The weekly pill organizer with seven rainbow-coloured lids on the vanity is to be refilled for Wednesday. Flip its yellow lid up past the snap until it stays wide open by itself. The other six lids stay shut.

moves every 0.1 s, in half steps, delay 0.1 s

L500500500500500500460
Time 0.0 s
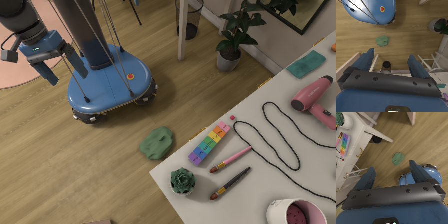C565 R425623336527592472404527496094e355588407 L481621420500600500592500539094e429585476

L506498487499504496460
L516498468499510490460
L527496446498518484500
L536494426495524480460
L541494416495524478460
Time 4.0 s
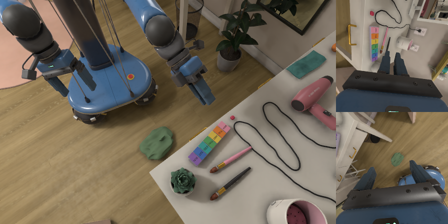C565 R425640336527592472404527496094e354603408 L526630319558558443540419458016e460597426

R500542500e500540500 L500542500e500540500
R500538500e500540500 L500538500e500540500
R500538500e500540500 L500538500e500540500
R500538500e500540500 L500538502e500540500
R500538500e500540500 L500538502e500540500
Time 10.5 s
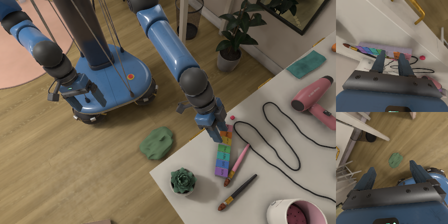C565 R425668336527592472404527496094e355634407 L540663305545581462548515587038e477606398

hold
hold
hold
hold
L497514506
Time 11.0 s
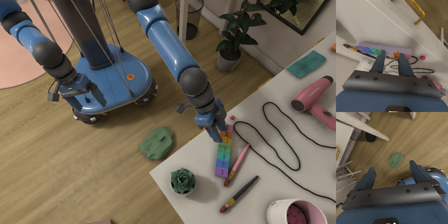C565 R425668336527592472404527496094e355634407 L540663305545581462548515587038e477606398

L491500511503502504500
L488486516504508501500
L491474511504520497500
L495470507503530495528
L497474506505534493500
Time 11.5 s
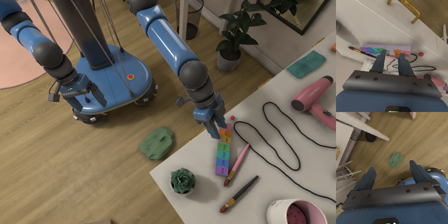C565 R425668336527592472404527496094e355634407 L538659308541581459557512581038e476610402

L499474506507534493500
L501476504507534493500
L504474501505534493500
L506474501505534495500
L506474501505534495500
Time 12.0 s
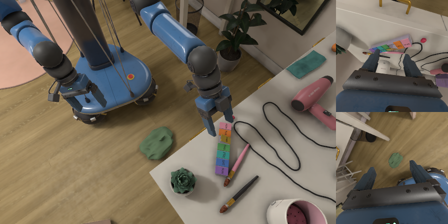C565 R425668336527592472404527496094e355634407 L538652309532581451581504559066e478612405

L508476501505534493500
L508480499505534493500
L510480499505534493500
L510480499505534493500
L508480499505534493500
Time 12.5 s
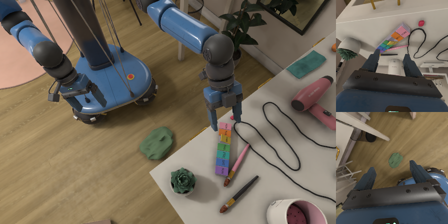C565 R425668336527592472404527496094e355634407 L541646309520582447595496530066e483609405

L510482499505534493500
L510484499505534493500
L510484499505534495500
L508486499505534495500
L508488499505532493500
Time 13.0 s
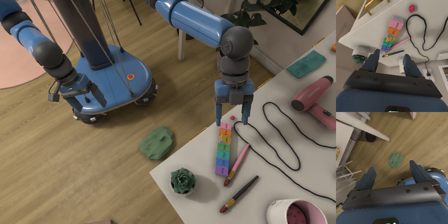C565 R425668336527592472404527496094e355634407 L543642308507584447599489497066e489603402

L506492499505528493500
L504494499503520495500
L502498500502510498500
hold
hold
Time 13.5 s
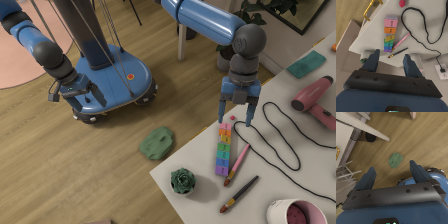C565 R425668336527592472404527496094e355634407 L544640308501586449596486478066e493597400

R500500500
R500508500e500508500 L500506500e502506498
R500522500e500522500 L500520500e502520498
R500536500e500536500 L500536500e500534500
R500546500e498540502 L500548500e500540500
R500550500e498540502 L500550500e500540500
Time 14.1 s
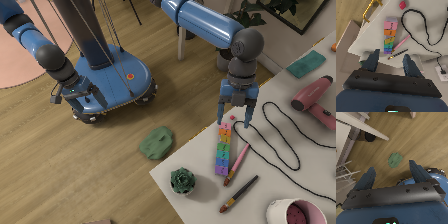C565 R425673336527592472404527496094e355638407 L544645308501586449596486478066e494601400

R500544500e498540500 L498542500e500538500
R498536500e500540500 L498536500e500538500
R498534500e500540500 L500536500e502538500
R500538500e500540500 L500538500e502538500
R500540500e500540500 L500538500e502538500
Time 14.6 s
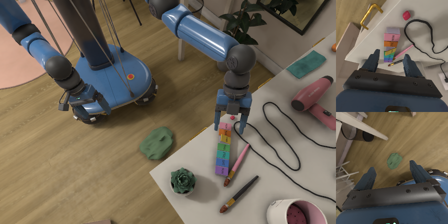C565 R425685336527592472404527496094e354649408 L544657308501586449597486478066e493612400

R500538500e500540500 L500536500e502538500
R500536502e500540500 L500534500e502538500
R500526502e502540498 L500528500e502538500
R500514500e502528498 L500514502e502526500
hold
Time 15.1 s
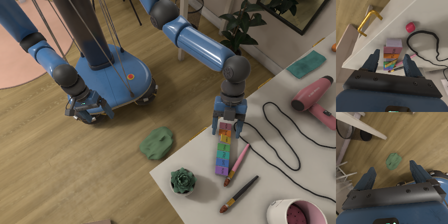C565 R425695336527592472404527496094e354660408 L544667308501586449597486478066e493623400

hold
L498502500
hold
hold
L498502502
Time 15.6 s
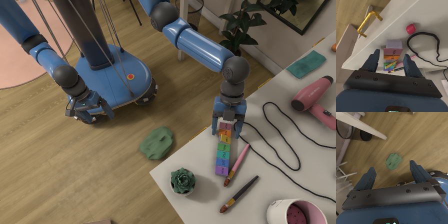C565 R425695336527592472404527496094e355661407 L544667308501586449597486478066e493624400

L497502505500496502497
L498502502
L500500500500498500500
hold
L500500500500500500497
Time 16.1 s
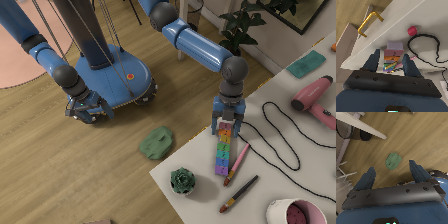C565 R425696336527592472404527496094e355661407 L544668308501586449597486480063e493625400

hold
L500498500500500500497
hold
L500500500500500500497
hold
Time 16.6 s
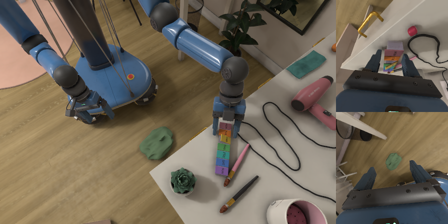C565 R425696336527592472404527496094e355661407 L544668308501586449597487480057e493625400

L498500500500500500497
hold
L500500502500500500497
hold
L500498500500500500497
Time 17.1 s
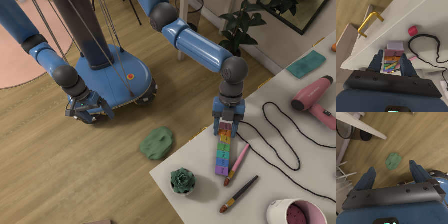C565 R425696336527592472404527496094e355661407 L544668308501586449597487480048e493625400

hold
L500500500500500500497
L500500500
L500500500500500500497
hold
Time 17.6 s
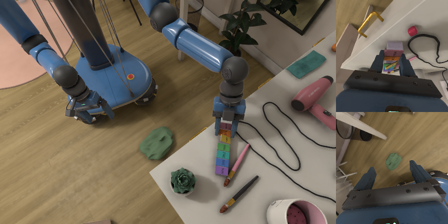C565 R425696336527592472404527496094e355661407 L544668308501586449597487480042e493625400

L500500500500500500497
hold
hold
hold
L496500503500510500500
L494500503500522500500
